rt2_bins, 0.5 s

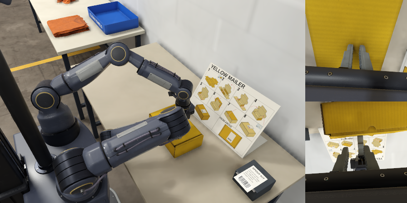R 427 -48 128, 93 -1 -37, 1 100 0, 30. L 579 -37 96, 0 0 -100, 100 -2 0, 12. Base. Camera 71 -668 972, 36 65 -67, 87 -49 0

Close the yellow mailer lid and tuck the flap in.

0 127 128 128 128 128 128 185 128 128 121 128 128 128 227 128 128 128
